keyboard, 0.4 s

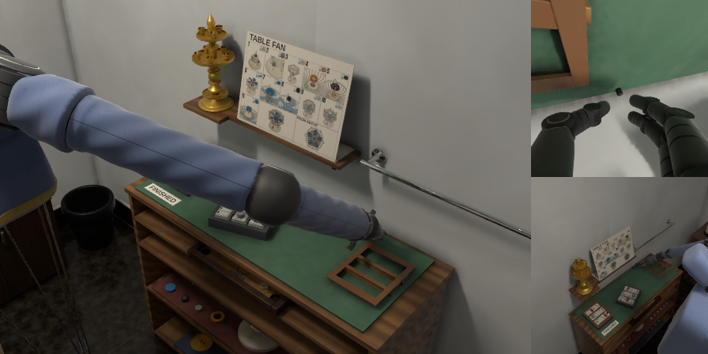R 299 1168 1460, 15 58 80, -80 -40 44, 30, tips 0 -27 176, 15 25 178, -15 25 178. Base. Camera 1238, -1 56 83, 100 1 0

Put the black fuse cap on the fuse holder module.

> d2 f8 w12
